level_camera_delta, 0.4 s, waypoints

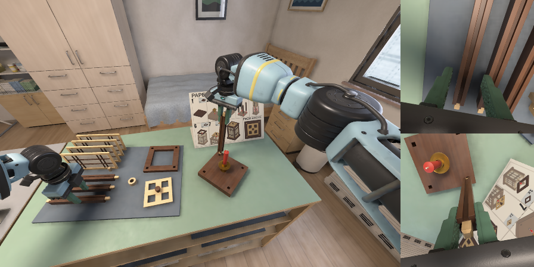R 97 356 492, 2 100 -1, -78 2 62, 22. L -456 542 269, 1 100 0, -4 0 100, 42. Base. Camera 607, 0 66 75, 100 0 0

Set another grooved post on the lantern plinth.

R500502500499501501480 L501506500500500500500 B500500500
